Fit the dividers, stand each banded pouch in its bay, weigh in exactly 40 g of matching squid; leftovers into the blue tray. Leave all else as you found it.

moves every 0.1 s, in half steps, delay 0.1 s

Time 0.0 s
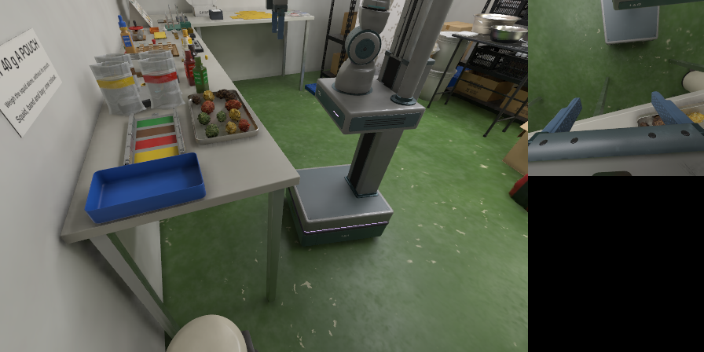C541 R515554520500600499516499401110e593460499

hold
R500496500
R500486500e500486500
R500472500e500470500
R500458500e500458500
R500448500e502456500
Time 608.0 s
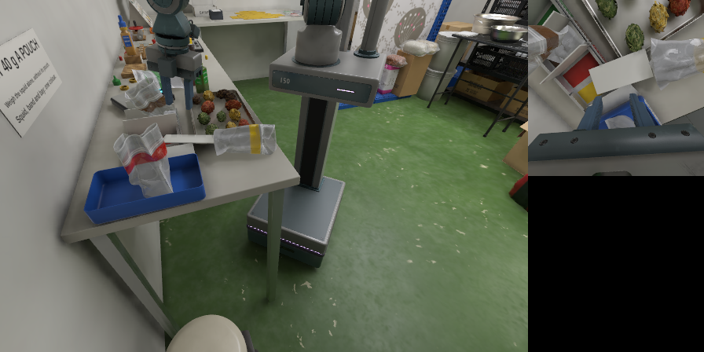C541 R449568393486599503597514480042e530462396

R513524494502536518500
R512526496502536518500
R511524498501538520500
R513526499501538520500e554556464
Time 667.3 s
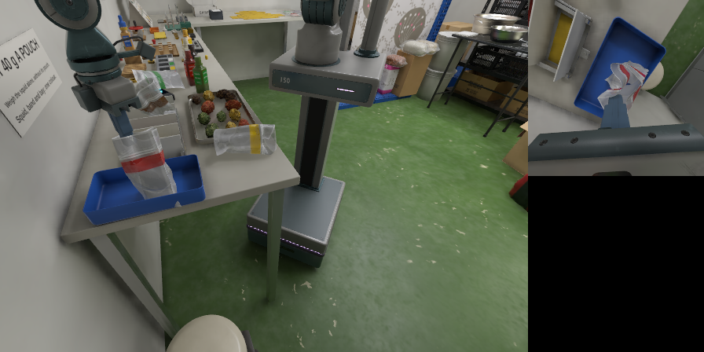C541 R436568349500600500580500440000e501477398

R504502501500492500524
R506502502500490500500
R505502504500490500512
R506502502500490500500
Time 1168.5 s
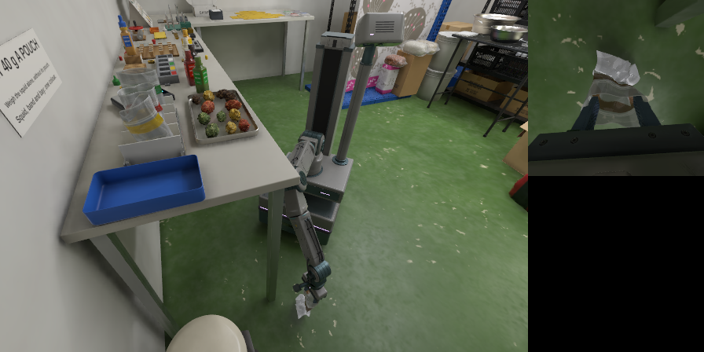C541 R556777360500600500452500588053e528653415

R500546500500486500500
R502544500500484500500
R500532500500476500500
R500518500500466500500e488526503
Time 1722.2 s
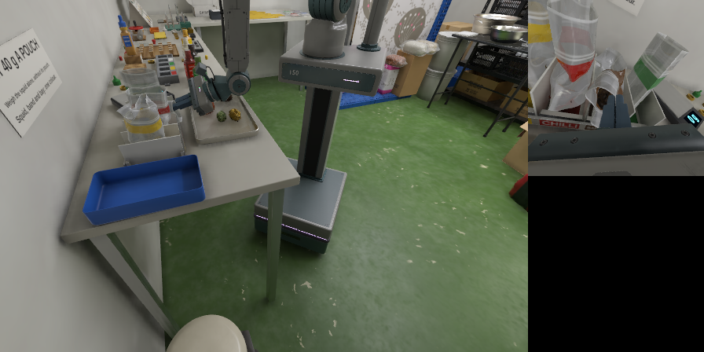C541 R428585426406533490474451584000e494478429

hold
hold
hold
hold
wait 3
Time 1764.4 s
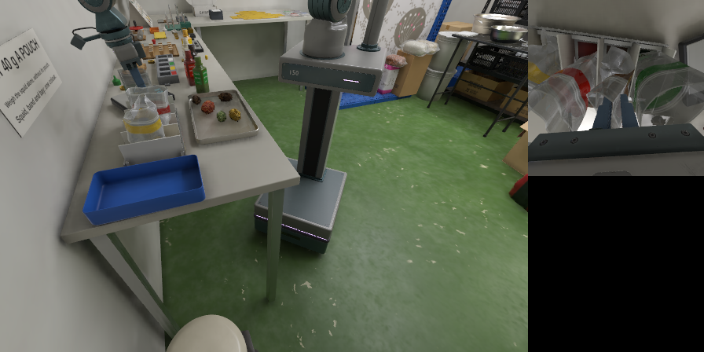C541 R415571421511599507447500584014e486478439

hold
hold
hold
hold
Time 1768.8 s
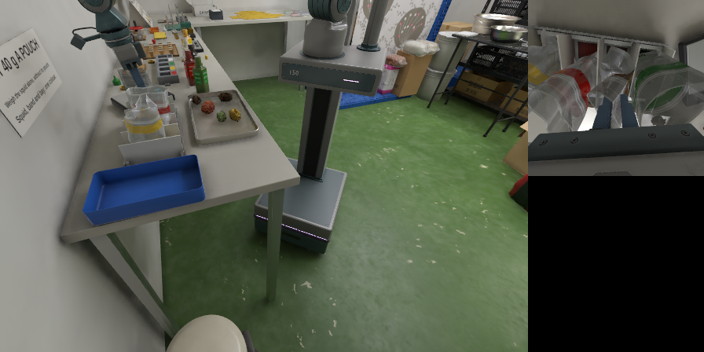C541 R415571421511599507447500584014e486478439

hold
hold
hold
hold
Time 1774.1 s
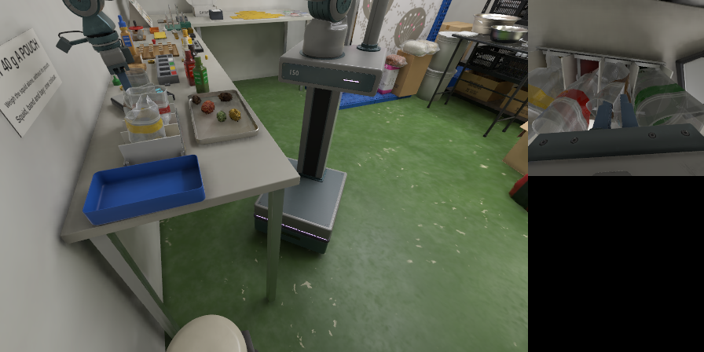C541 R407573417508600505447500584013e481487440

hold
R505498502
R510498502499500503500
R512498503497500503500
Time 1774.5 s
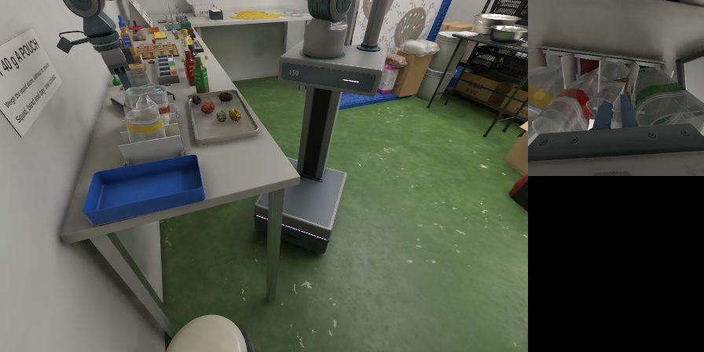C541 R408573417508600505446500584013e481486440

R512496503497500503500
R512498503499500503500
R512498501499500503500
R507500501
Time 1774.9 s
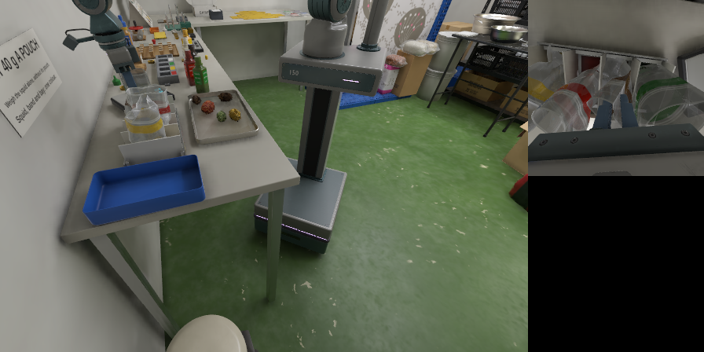C541 R410572417506600504446500584013e484481439

hold
hold
hold
hold
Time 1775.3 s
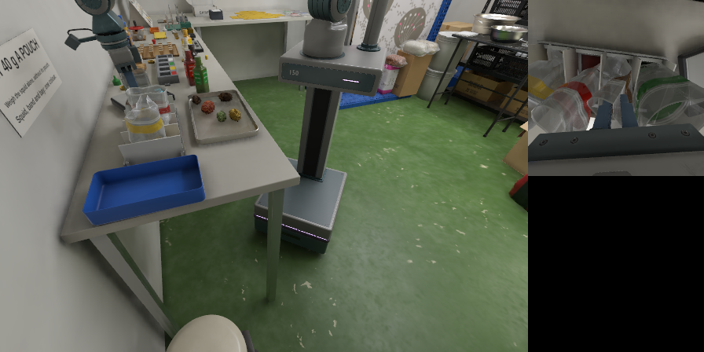C541 R411572417505600504446500584013e485480439

hold
hold
hold
hold
hold
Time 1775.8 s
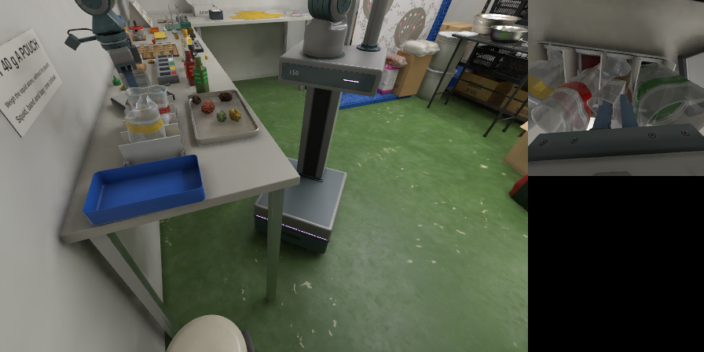C541 R411572417505600504446500584013e485480439

hold
hold
hold
hold
hold
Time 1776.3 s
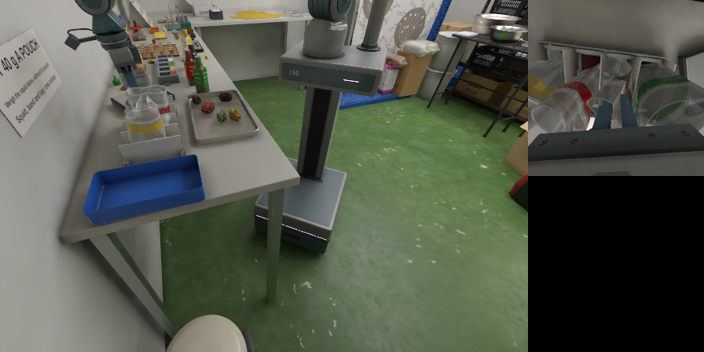C541 R411572417505600504446500584013e485480439

hold
hold
hold
hold
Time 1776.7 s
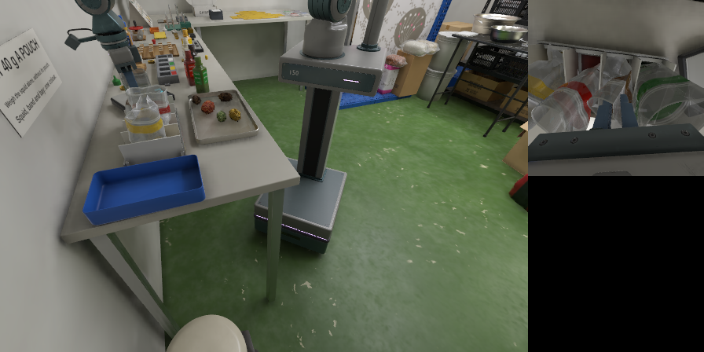C541 R411572417505600504446500584013e485480439

hold
hold
hold
hold
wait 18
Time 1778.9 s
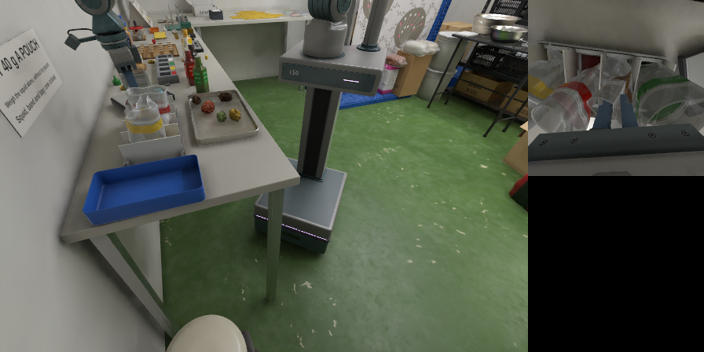C541 R411572417505600504446500584013e485480439

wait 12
R503498501
R507498501498500501500
R511498504499500503500
R515498504499500503500
R515498504499500503500
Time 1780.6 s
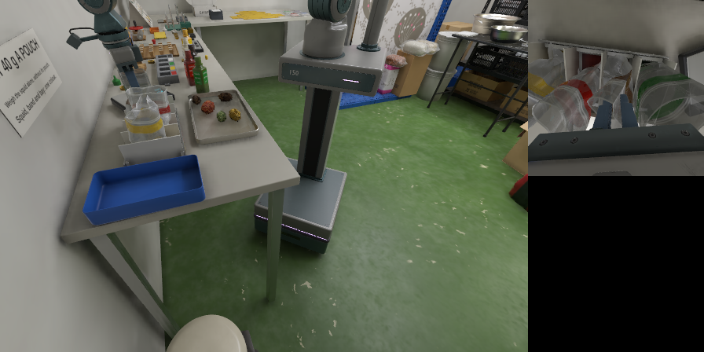C541 R412572418505600503447500585013e486478439

R512498503497500503500
R512500503
R510500502
hold
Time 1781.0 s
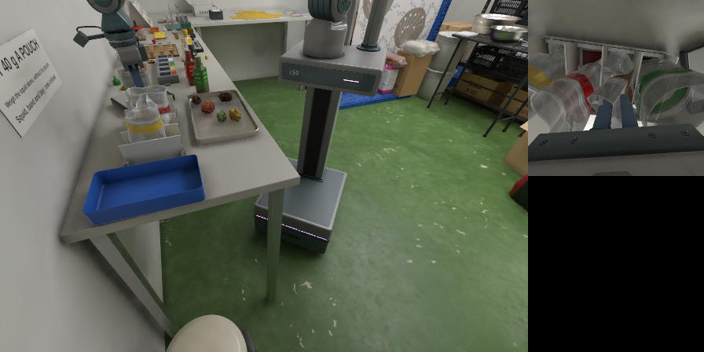C541 R415572419503600502447500584013e488474439

hold
hold
hold
hold
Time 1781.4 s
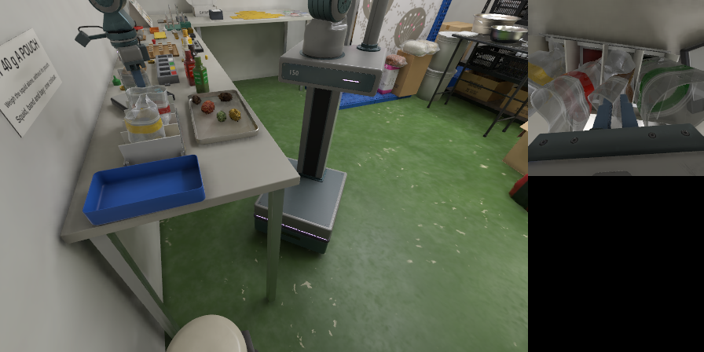C541 R415572419503600502447500585013e489474439

hold
hold
hold
hold
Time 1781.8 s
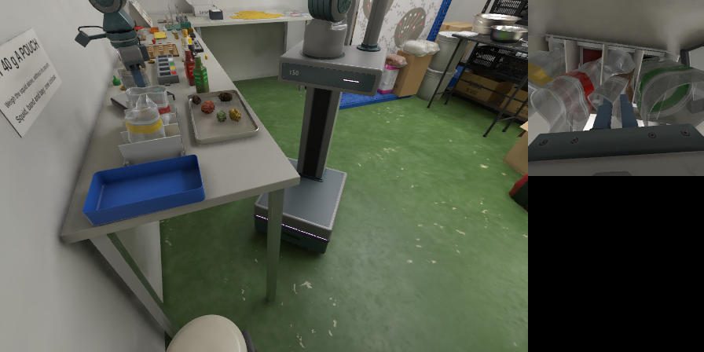C541 R415572419503600502447500585013e489474439

hold
hold
hold
hold
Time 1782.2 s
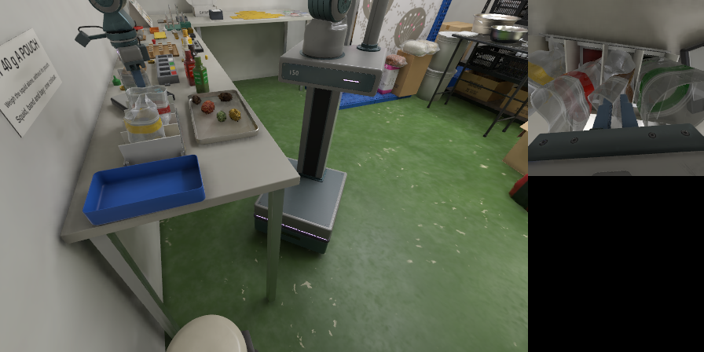C541 R415572419503600502447500585013e489474439

hold
hold
hold
hold
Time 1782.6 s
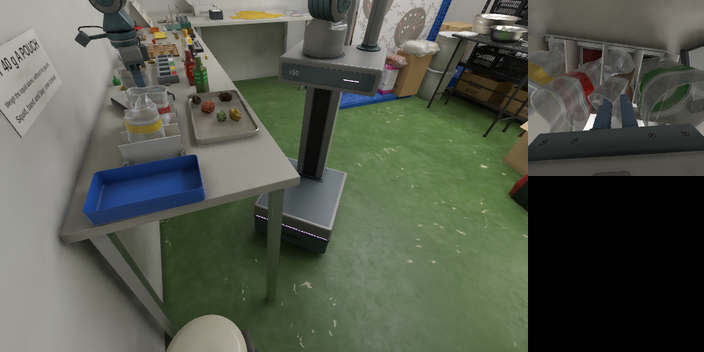C541 R415572419503600502447500585013e489474439

hold
hold
hold
hold
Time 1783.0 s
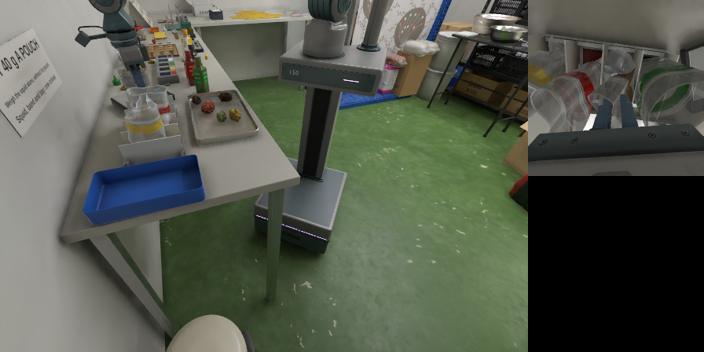C541 R415572419503600502447500585013e489474439

hold
hold
hold
hold
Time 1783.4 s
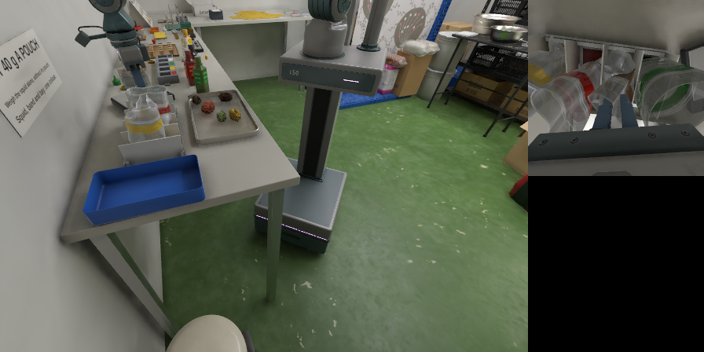C541 R415572419503600502447500585013e489474439

hold
hold
hold
hold
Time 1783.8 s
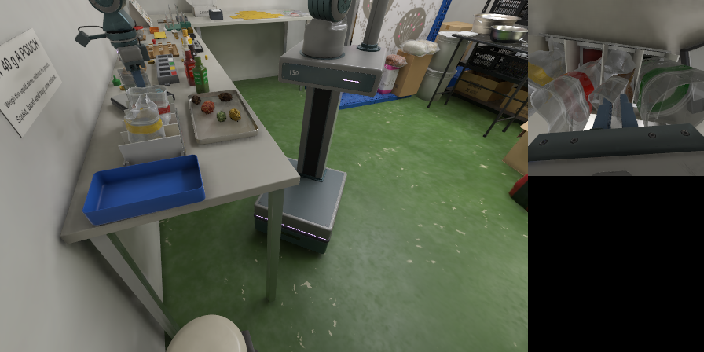C541 R415572419503600502447500585013e489474439

hold
hold
hold
hold
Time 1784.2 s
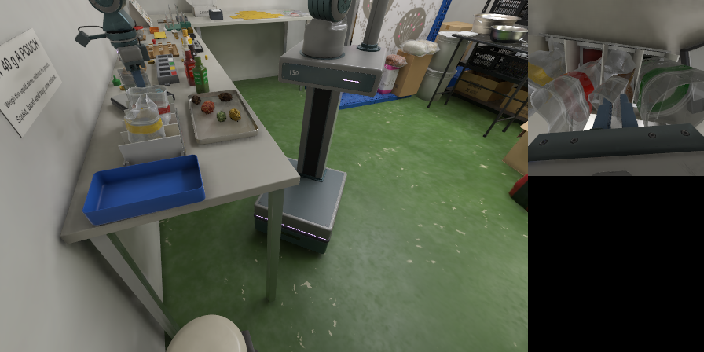C541 R415572419503600502447500585013e489474439

hold
hold
hold
hold
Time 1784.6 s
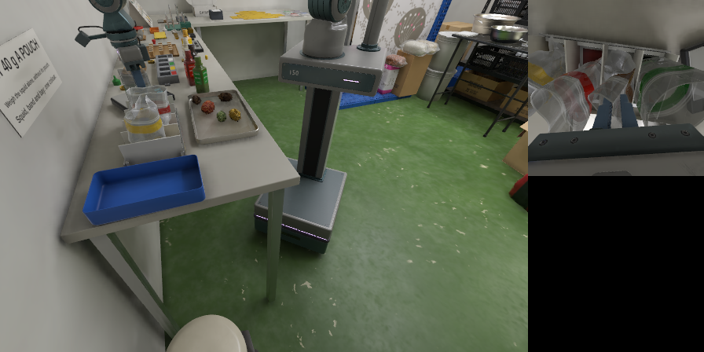C541 R415572419503600502447500585013e489474439

hold
hold
hold
hold
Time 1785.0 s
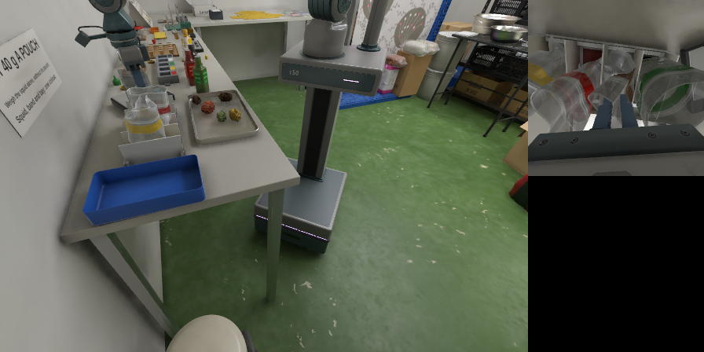C541 R415572419503600502447500585013e489474439

hold
hold
hold
hold
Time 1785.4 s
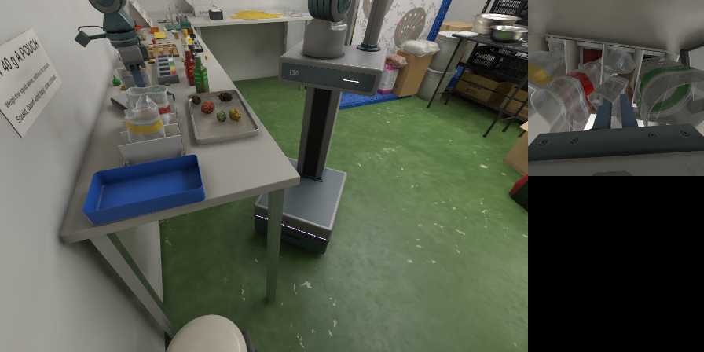C541 R415572419503600502447500585013e489474439

hold
hold
hold
hold
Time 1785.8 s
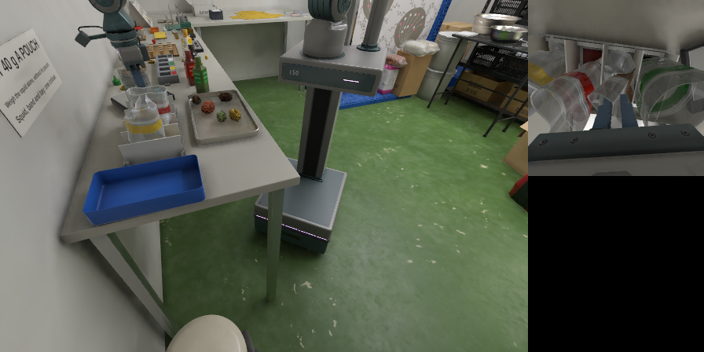C541 R415572419503600502447500585013e489474439

hold
hold
hold
R500494500
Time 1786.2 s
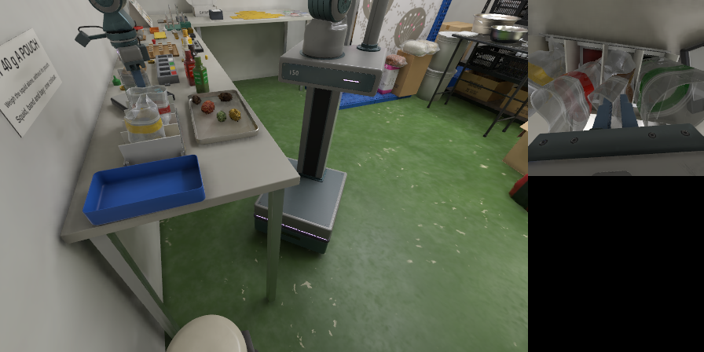C541 R415572419503600502447500585013e489474439

R497490499
R497486499
R497488499
hold
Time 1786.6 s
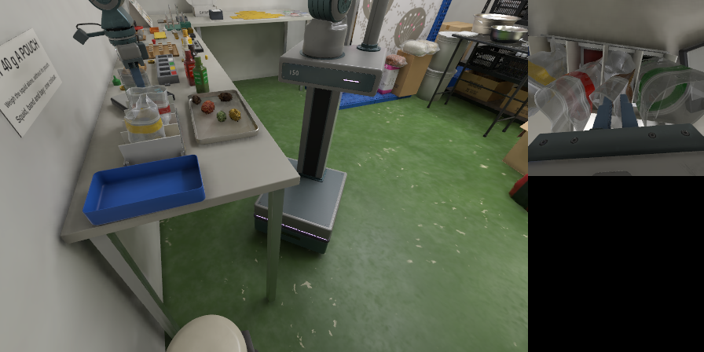C541 R415570419503600502447500585013e489473440

hold
hold
hold
hold
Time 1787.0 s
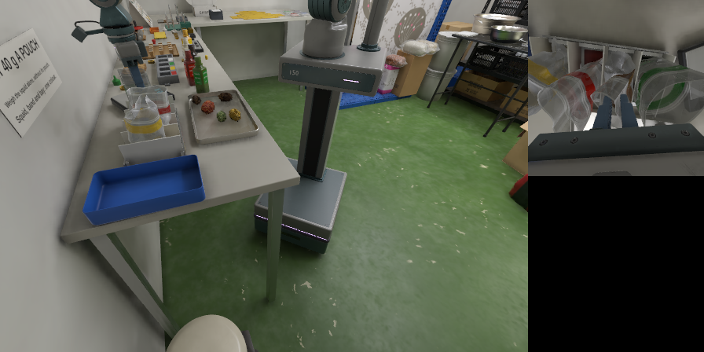C541 R414569418503600502447500585013e489473440

hold
hold
hold
hold
